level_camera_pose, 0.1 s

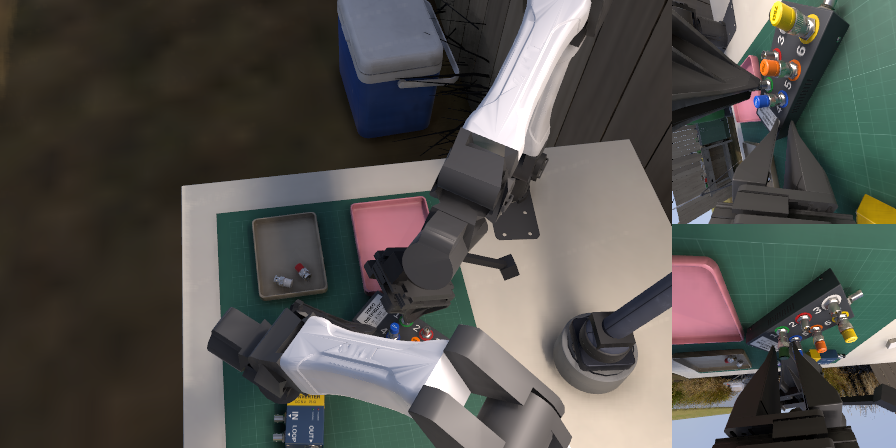R 94 835 429, -46 87 -19, 38 0 -93, 23. L 41 865 406, 36 63 69, -29 77 -56, 15. Camera 1719, 0 83 56, 100 0 0
R524709357454587481538500407023 L510716351536563569471577444015

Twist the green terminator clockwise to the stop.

R523709357454587481538500407012
